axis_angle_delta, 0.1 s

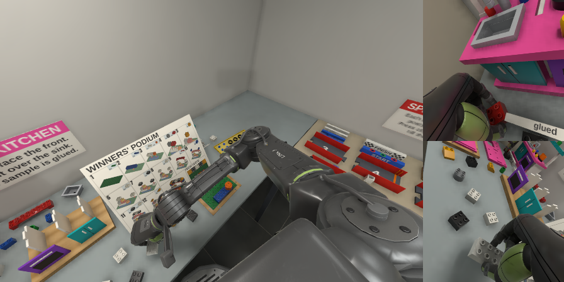R 307 61 849, 0 -1 -100, 35 94 -1, 14, tips 15 27 124, 16 67 125, 7 45 62, -10 42 56, -22 42 51. L 446 704 800, 1 0 -100, -55 -83 0, 17, tips 15 -24 124, 15 -69 126, 6 -44 74, -10 -40 66, -21 -39 60. Base. Camera 94 -37 1439, 62 -36 -70, -50 -87 0

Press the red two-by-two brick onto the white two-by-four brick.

right position: 1.1 -0.9 1.3; rotation: 0.00 0.01 -1.00 9.0; gripper: 0.0; thumb: 0.4 3.7 -1.6; index: 0.6 -3.6 -1.7; middle: 0.0 0.0 0.0; ring: 0.0 0.0 -0.1; little: 0.0 0.0 0.0
left position: -0.1 0.1 0.0; rotation: 0.96 -0.27 -0.01 0.1; gripper: 1.4; thumb: 0.0 -0.6 -0.2; index: 0.1 0.8 -0.2; middle: 0.0 0.0 0.0; ring: 0.0 0.0 0.0; little: 0.1 0.0 0.0
base: 0.0 0.0 0.0
